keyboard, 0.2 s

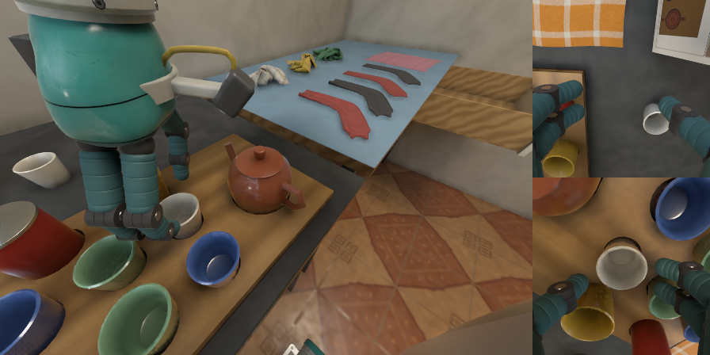R -105 152 123, -12 99 -1, 3 0 -100, 57, tips 0 -38 145, 12 37 146, -12 37 146. L -391 72 97, 0 100 0, -73 0 68, 65, tips 0 42 146, 12 -41 146, -12 -40 147. Base. Head -46 46. Camera 1035, 0 72 70, 100 0 0

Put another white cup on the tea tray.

R> d2 r26 w4 q1 L> d3 f3 w22
